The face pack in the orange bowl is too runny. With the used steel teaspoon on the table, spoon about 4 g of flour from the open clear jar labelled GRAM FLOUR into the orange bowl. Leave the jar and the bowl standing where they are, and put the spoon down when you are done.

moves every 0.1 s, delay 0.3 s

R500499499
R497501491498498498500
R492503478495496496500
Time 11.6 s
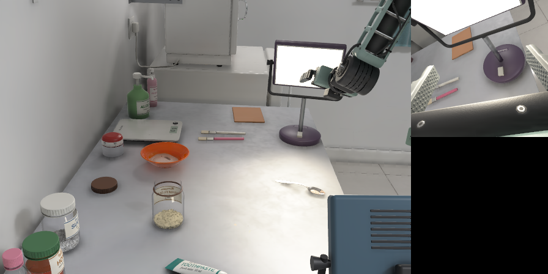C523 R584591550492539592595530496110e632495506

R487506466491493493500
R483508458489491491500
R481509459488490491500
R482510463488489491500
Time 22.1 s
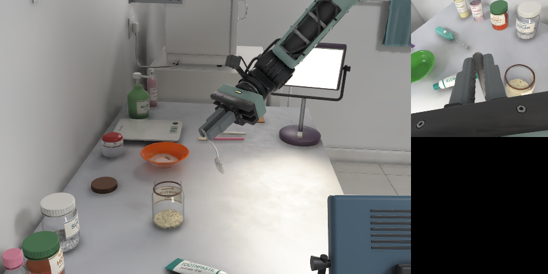C523 R502590456435542437431500572012e597502484

R469494498493488506500
R472497499493487506500
R478501501493487505500
R484506501493488504500
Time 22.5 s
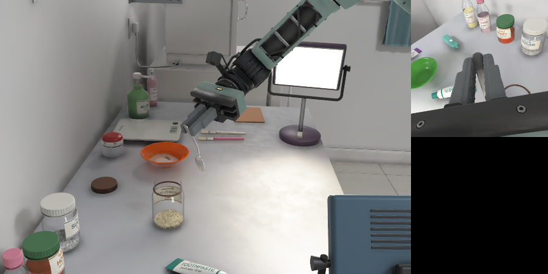C523 R491587455442535427422500562012e589510489

R490512502494491503500
R494518501496495503500
R500527498498498506500
R504536497500499509500
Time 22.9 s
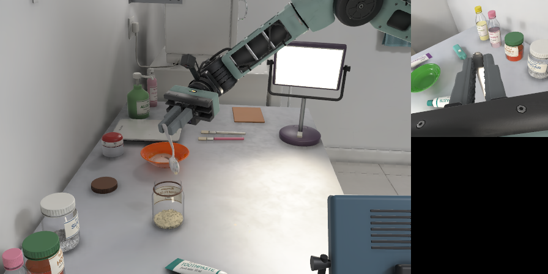C523 R481588455454524414412500547012e579527496

R505540496501499511500
R503538496501500513500
R500531496501500511500
R499524498501500507500
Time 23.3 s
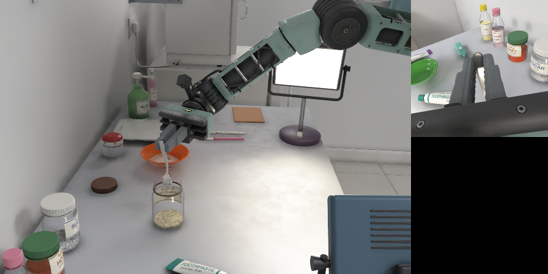C523 R480599454457517411410495542012e575539499

R498515499
R498510500501500499500
R498506500504501495500
R499504499508502492500
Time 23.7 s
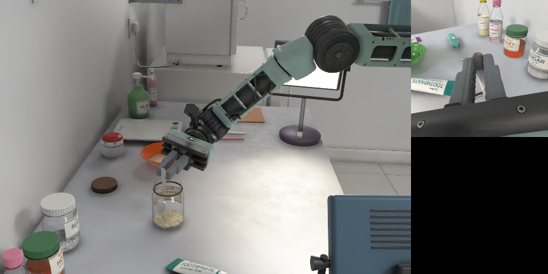C523 R481613453456512411411481542012e573552500

R500502499511501491500
R501502499511499491500
R502502500510494492500
R503502500508489492500
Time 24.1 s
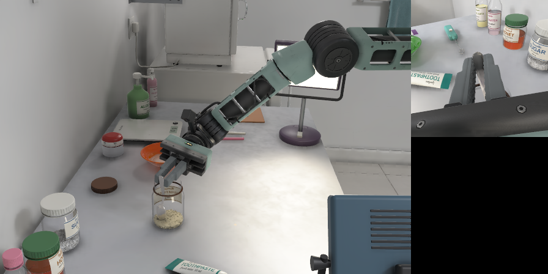C523 R479616453456519412411484542012e573553499

R504502501506487492500
R505502503504488492500
R505501505501491493500
R504500505500494495500
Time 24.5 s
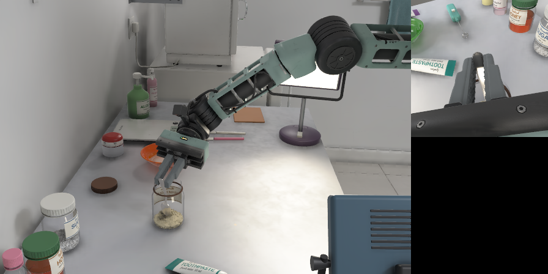C523 R480617453466536413406489532012e573552497

R502499500503497496500
R500498493508499498500
R499496489510500499500
R499494489510501499500
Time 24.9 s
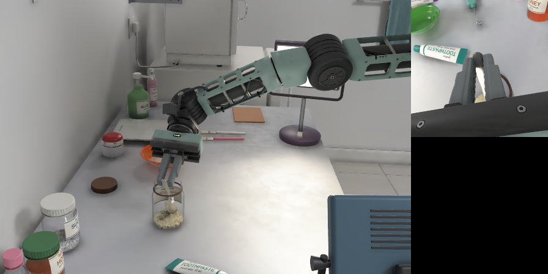C523 R481618455482542411402497519012e572564504

R498493490512501498500
R498493489514501499500
R498495488515502499500
R499497487516503500500
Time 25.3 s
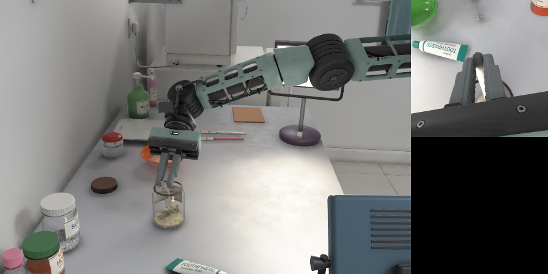C523 R481617452483553417402498518012e573561500

R498499487518504501500
R498498487518504502500
R499500490515504502500
R499501492512503502500
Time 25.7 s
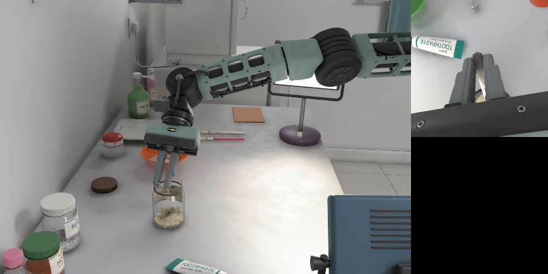C523 R480616447482569430402495520012e574557493

R499501493511503502500
R499500493511503503500
R499498492511503504500
R499495491512503504500
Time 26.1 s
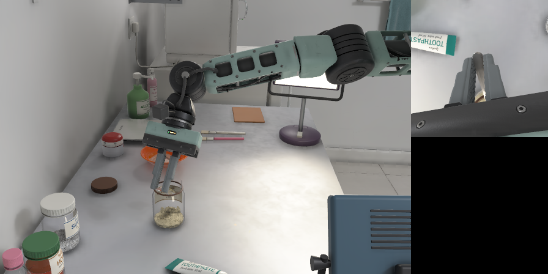C523 R479616443476582448404487523012e577554484

R500489493508502503500
R500484497
R500479500
R502479501
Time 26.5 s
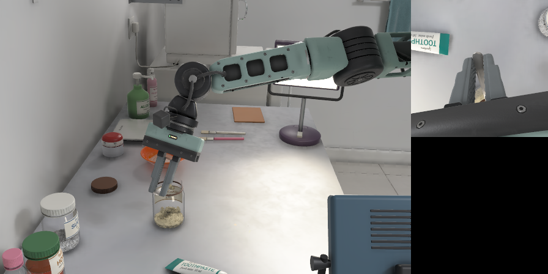C523 R479615439470588463406478525012e579553477

R509485505500499496500
R515494512500498491500
R517500524499501487500
R515501534499505486500
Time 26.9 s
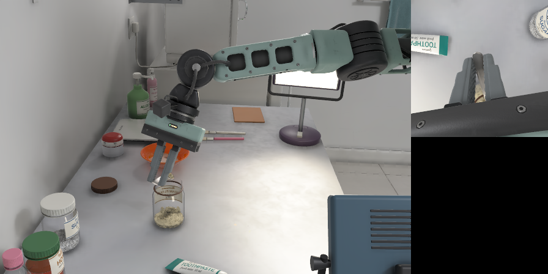C523 R479608439469588465406476525012e580549476

R507503539500510488500
R499504542501514492500
R492506542501515495500
R488505541501516498500
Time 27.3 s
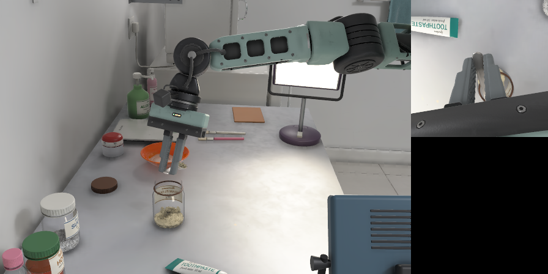C523 R484607448482592465404492527012e579547480

R485506540502517500500
R483504537502517503500
R483504536503516504500
R482504536504516505500
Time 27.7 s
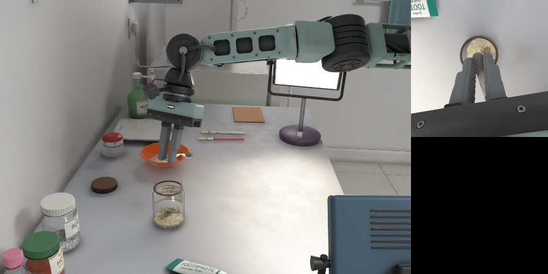C523 R481610465484594470411499546012e576549488

R482505533505516506500
R483505531506515506500
R484504528507514507500
R484503527507513507500
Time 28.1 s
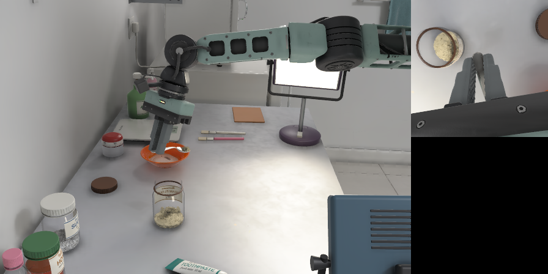C523 R473612480473594479425493566012e574550493

R484500529502513508500
R483497534496513509500
R482494536493511510500
R481495537492510510500
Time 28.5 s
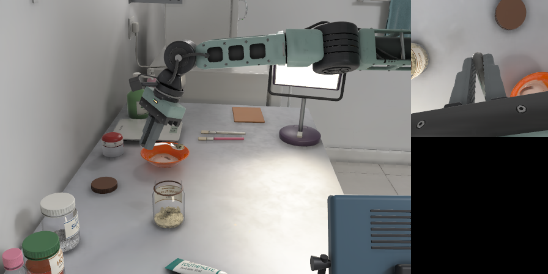C523 R466614492461592493441481578012e574553495

R481495536491509511500
R481495534492509512500
R484495526494507511500
R488496520495505509500
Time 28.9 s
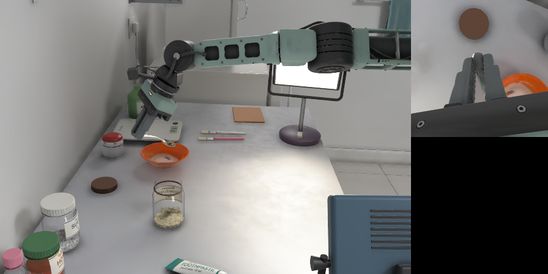C523 R458613507449586494457481589012e572554502

R494497510
hold
hold
hold
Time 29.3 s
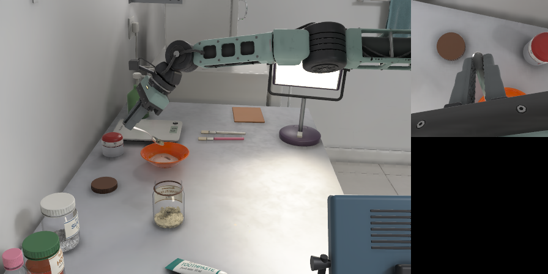C523 R451611518436577491469485594012e572556509

hold
hold
hold
R501499498
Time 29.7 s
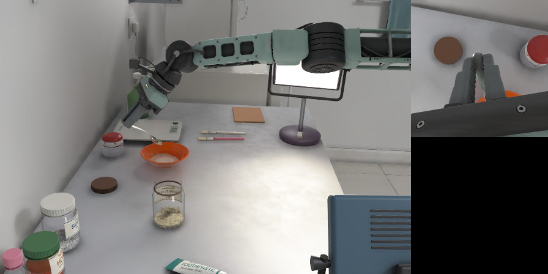C523 R450611520435576491470486594012e571556510

hold
hold
hold
R502499500496497501500
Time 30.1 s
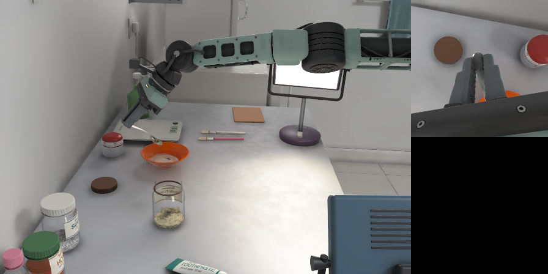C523 R450611519435576491470486594012e571556510

R504500500491494501500
R505500502489492502500
R506499503488491505500
R508498504490494510500
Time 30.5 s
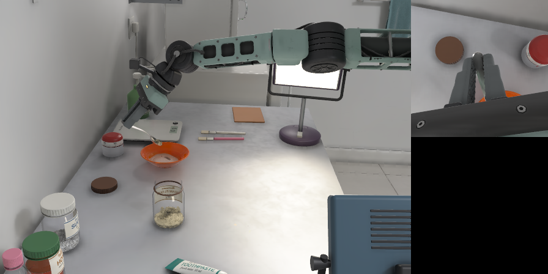C523 R450611519435575488468488594012e571556510

R512500504492497513500
R514501503493499515500e504469498
R515501504494500515500e504474505
R515498505494500515500
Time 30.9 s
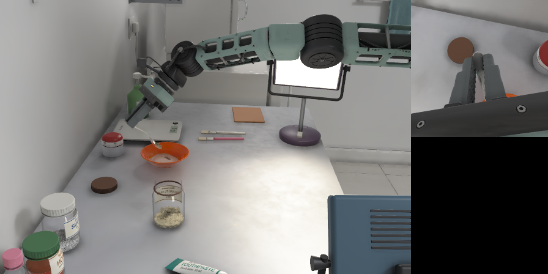C523 R452611521432567470459500591012e572552514

R515495505494500515500
R514494506495500514500
R511492504496499512500
R506488501498498507500
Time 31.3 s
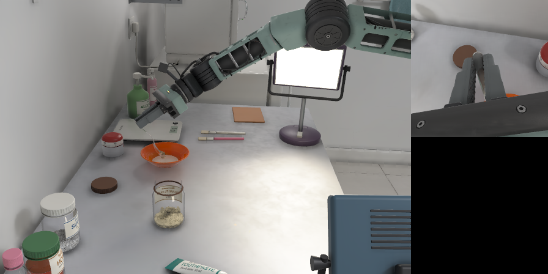C523 R458612522420548463459501591012e573541515

R502481497500496502500
R501471487501492498500
R501464479502490496500
R503465469502488496500
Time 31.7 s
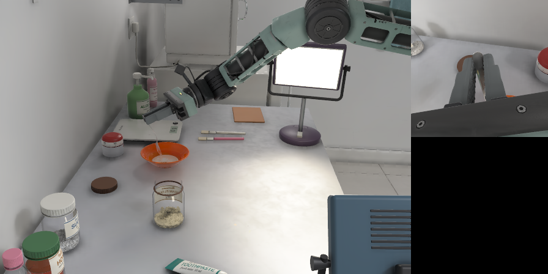C523 R462609525414532460458500591012e574538518

R504472462502488496500
R504480457503488496500
R505486456503488497500
R505492462502490498500
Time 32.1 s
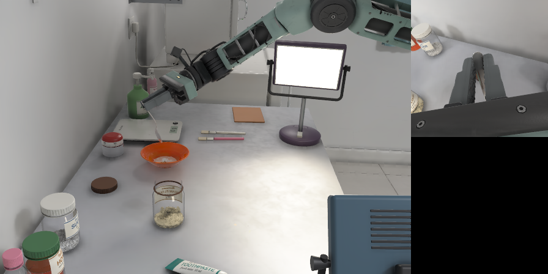C523 R463596517421536450446500584012e575531516

R504497471501493498500
R503499483
hold
hold
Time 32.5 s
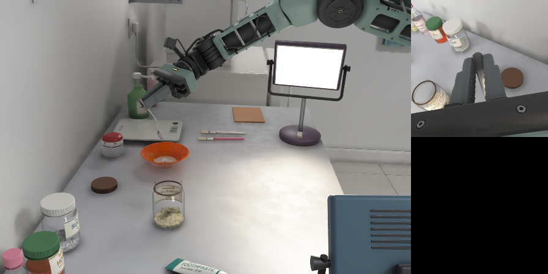C523 R465590500432542440434500575012e577527510

hold
hold
hold
hold
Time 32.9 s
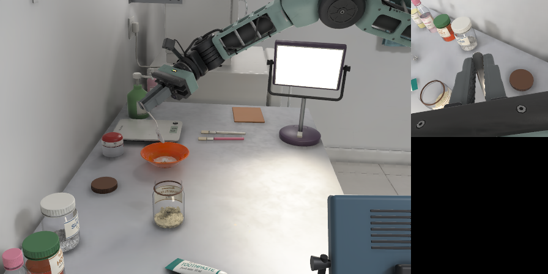C523 R465590496434543438431500573012e577528508

hold
R504497487500498501500
R508494473498496503500
R511492459497495504500
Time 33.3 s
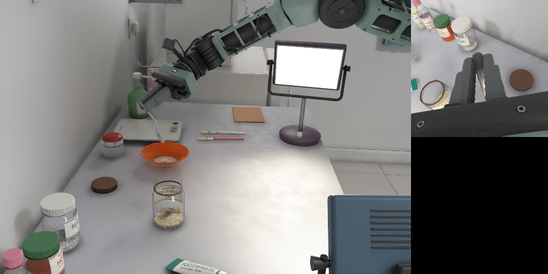C523 R465590496434543438431500573012e577528508

R513492454496494504500
R515492451495493504500
R516494451494492505500
R517498450493490506500
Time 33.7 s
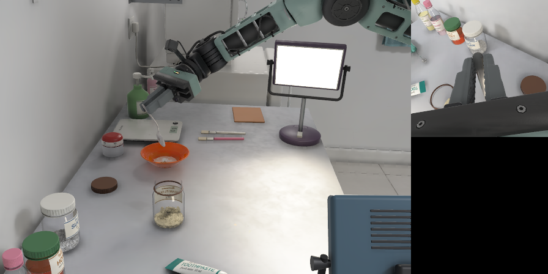C523 R468589487436539434428500570012e578525504

R517503453493489507500
R513512466493491505500
R509520479494493504500
R505529491495496503500
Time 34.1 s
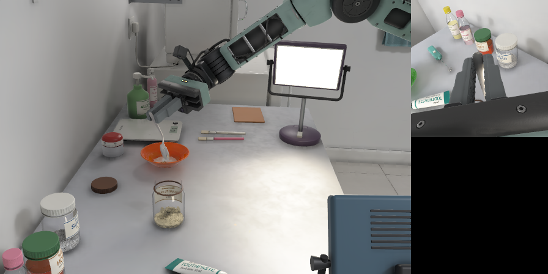C523 R475587466442529424421500561012e580523498

R503536497495499504500
R500539499494500504500
R499537498494500504500
R499529498495500504500
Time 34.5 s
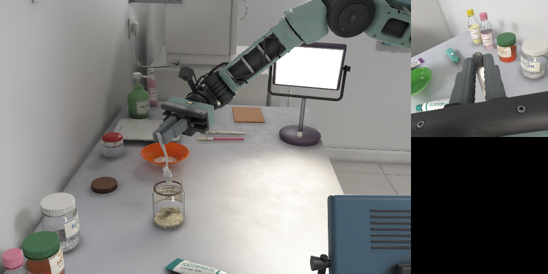C523 R479595456449518416415500552012e577532497

R500522498496500503500
R500514499
R500510499500500499500
R500506498506500496500
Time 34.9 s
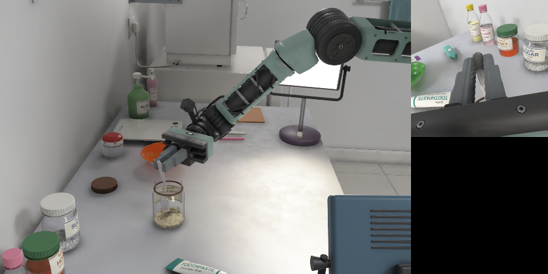C523 R479610455448509415415500552012e573549500

R500504497511500493500
R500502497513500492500
R500503499512501492500
R500503500512501492500
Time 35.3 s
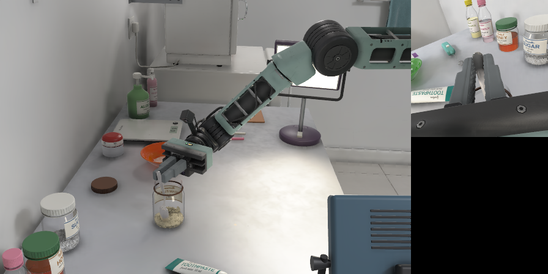C523 R478615455448510415415500552012e573553500

R501504501512500493500
R502503501509500494500
R503503503507500496500
R504501504504500498500
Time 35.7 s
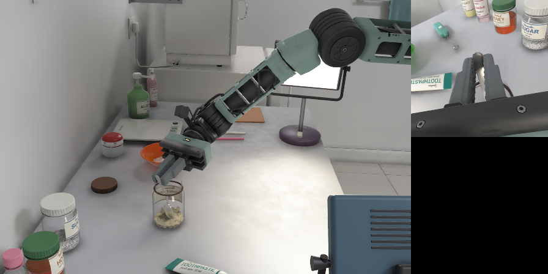C523 R478617455450531419415500553012e574546495

R504500504502500499500
R501499500504500497500
R497498494507500495500
R495496491508500495500
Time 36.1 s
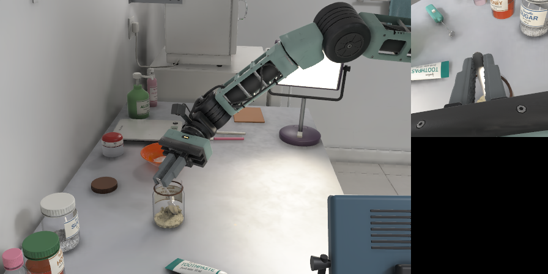C523 R479618456452542423415500553012e575543493

R496495491509500495500
R495494492510500494500
R495493490511500493500
R494495490512500492500
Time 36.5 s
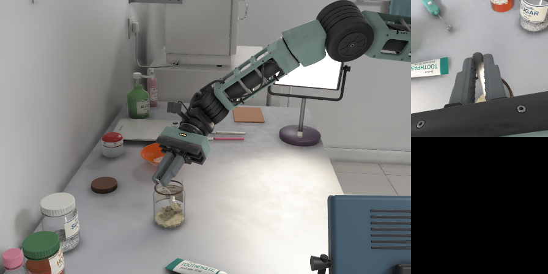C523 R478618454455550426415500553012e576542490

R494496490513500492500
R495498491512501493500
R496499493510501495500
R497500494508501496500
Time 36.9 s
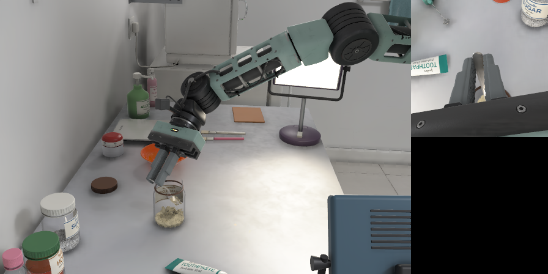C523 R475616451460565436415500552012e577544485

R498500494508502497500
R497501494510504499500
R497501494513506502500
R496500495514507504500
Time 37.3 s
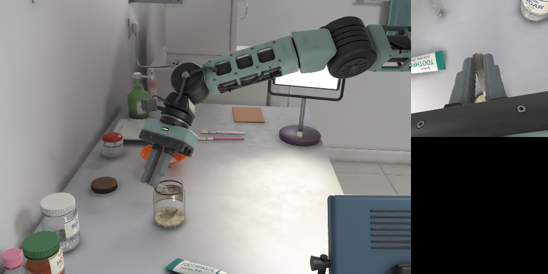C523 R474616448466578447415499553012e577551484

R497498494513507504500
R497494495510506504500
R497488495507504504500
R498483497504502503500
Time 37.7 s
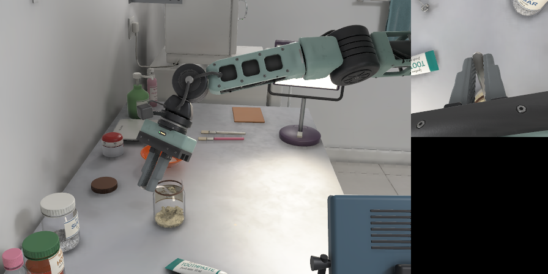C523 R472616445461584464420488558012e578553479

R499481498
R501479499
R502479501499499499500
R507486504498498496500
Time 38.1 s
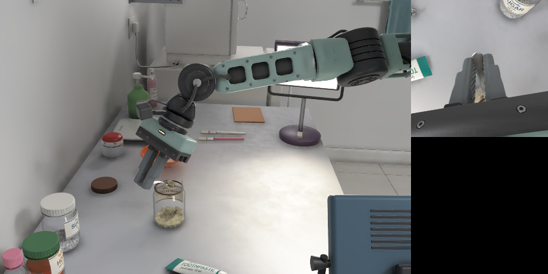C523 R471612444454586476424477561012e581553475

R513496511497497492500
R517501521497497487500
R519503532497498485500
R514505541498502487500
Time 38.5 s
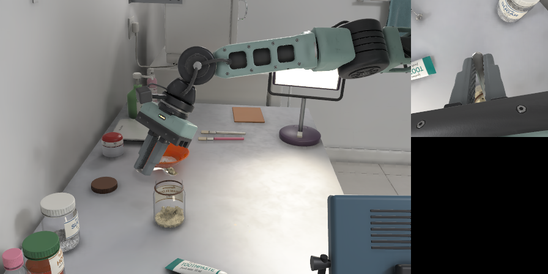C523 R471605444456586474423479561012e581548475

R508507545500505490500
R501508548502508493500
R496508549503510496500
R492507547503511499500
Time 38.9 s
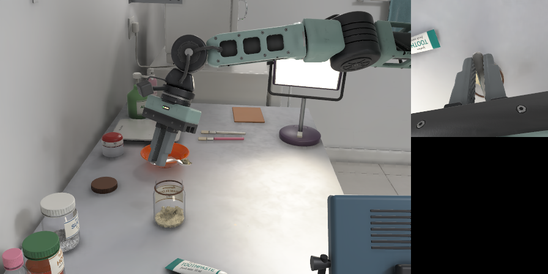C523 R477606456473592470420496560012e578546482

R489507548503512501500
R486506547504513503500
R484505546506513505500
R484505541508513506500
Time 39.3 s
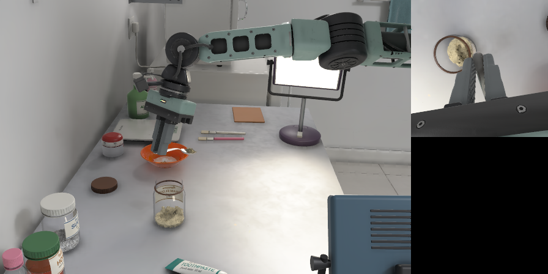C523 R475610476476594477429499570012e575548491

R485505538509512507500
R484502536506511508500
R483500539501510509500
R481498542497509511500
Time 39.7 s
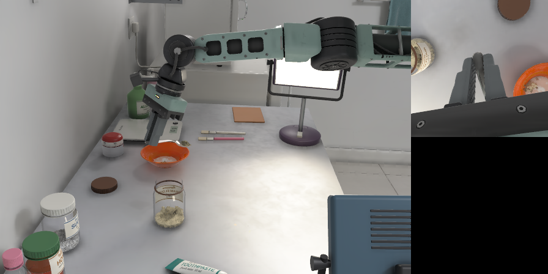C523 R469613495467594489443489582012e573552498

R481496542494508512500
R480494541493507513500
R480494538493507514500
R483495530494505513500
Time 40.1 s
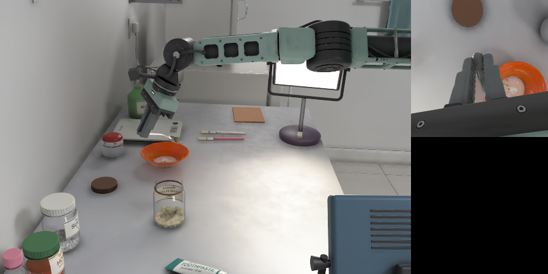C523 R461613511455589497457481588012e572554503

R488495521495503510500
R494496511
hold
hold
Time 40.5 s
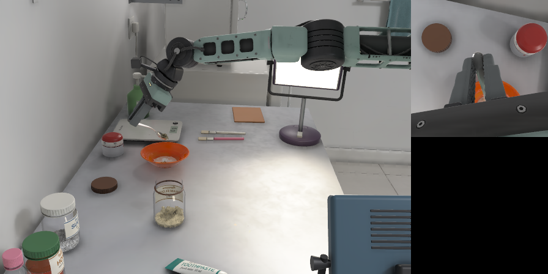C523 R452612526439579494469484594012e571555513

hold
hold
hold
hold
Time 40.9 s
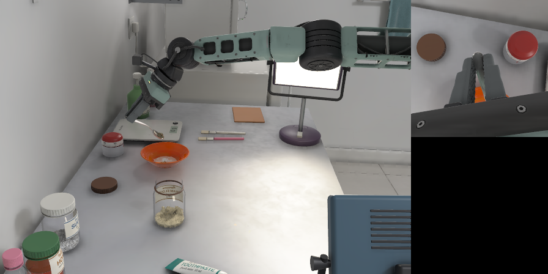C523 R451611529436576492471485594012e571556516

R501499498500500501500
hold
hold
hold
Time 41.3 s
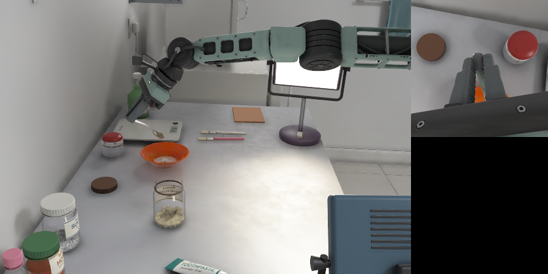C523 R451611529436576492471485594012e571556516

R503500501496497500500
R504500501491494501500
R505500502488492502500
R506499501488491504500
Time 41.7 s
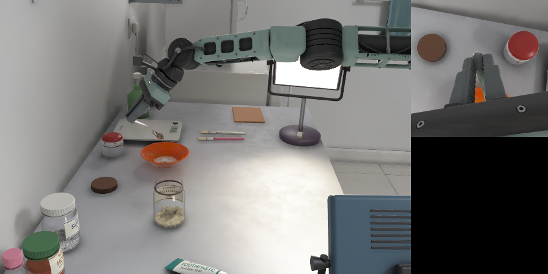C523 R451611529435576492471485594012e571555514

R509499503490493509500
R512499504491496513500
R514500503493499515500
R515500504494500515500
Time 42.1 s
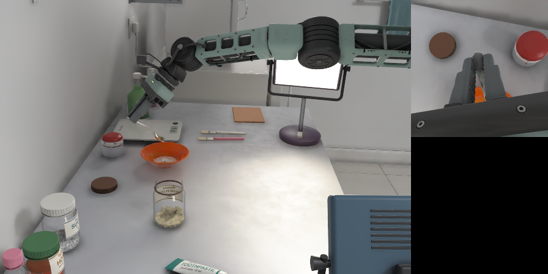C523 R452612530435572475462497592012e572555521

R516498504494500515500e504479512
R515496506494499516500e505486516
R514494505495499515500e503492513
R512492504496499512500
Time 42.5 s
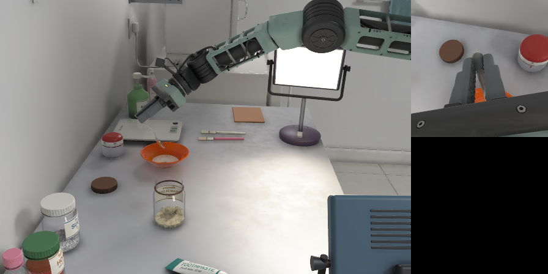C523 R457612532423554465459501591012e573543521

R508486501497498507500
R505480497498496504500
R505470488499492503500
R506462481499489503500
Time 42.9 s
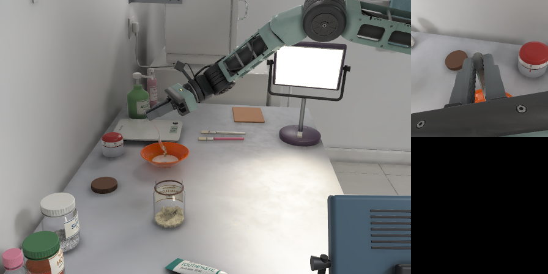C523 R463610534415534461459500591012e574538526

R508463471498487503500
R510469463498487503500
R510476456498487503500
R510483455498488503500
